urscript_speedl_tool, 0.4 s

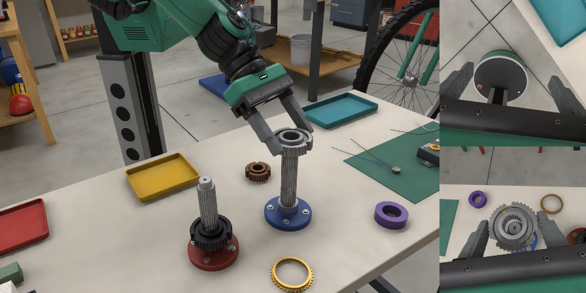R 96 289 489, 48 70 -52, -74 0 -68, 69. L 248 201 1050, 0 100 0, -35 0 -94, 110. Camera 457, -4 52 85, 100 7 0

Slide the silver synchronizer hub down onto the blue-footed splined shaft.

speedl(in_tool([-0.029, 0.002, 0.025, -0.02, -0.01, 0.02]), a=5) # right
rq_move(117) # right
speedl(in_tool([-0.001, 0.001, 0.000, 0.00, 0.00, 0.00]), a=5) # left
rq_move(0) # left
